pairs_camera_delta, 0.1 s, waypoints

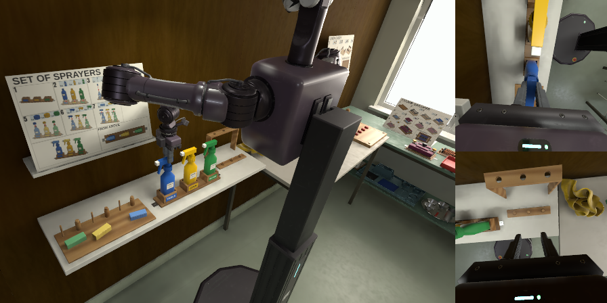R 105 -126 1424, -25 74 62, 71 -29 64, 40. L -248 30 1144, -12 83 54, 70 46 -55, 17. Base. Camera 1691, 13 -84 -53

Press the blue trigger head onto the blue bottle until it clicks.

R: position x=+1 y=+0 z=-1 rotation rx=+0.1 ry=+0.0 rz=+0.0 | L: position x=+1 y=-6 z=-4 rotation rx=-0.1 ry=+0.1 rz=+0.6 grip=-17 | base forward=+0 left=+0 turn_left=+0.0
